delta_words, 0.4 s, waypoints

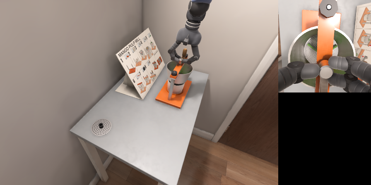R 216 403 679, -8 100 6, -88 -9 47, 12, tips 0 -19 158, 15 15 160, -15 16 161. Base. Camera 618, -1 68 74, 100 1 0

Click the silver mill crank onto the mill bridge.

R down 1 tipaway 0 open 17t500490501i500511500m500510500 B500500500
